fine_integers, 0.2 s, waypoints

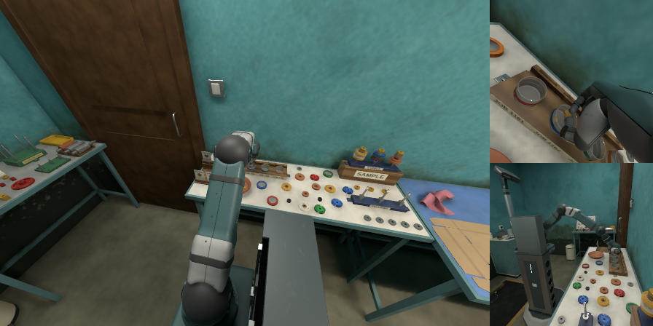R 56 -681 849, 0 0 -100, -2 -100 0, 3, tips 18 33 106, 18 58 109, 7 44 66. Base. Head -79 39. Camera -44 89 1497, 14 -76 -63, -98 -19 0
5626,-68142,84875,-31402,381,36,306,1791,3319,10648,1827,5823,10862,658,4427,6639,0,0,0,-13846,6854

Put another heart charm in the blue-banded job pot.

5635,-68115,84886,-31415,366,18,0,1789,3490,10558,1869,5506,10721,657,4431,6772,5,0,3,-13835,6855
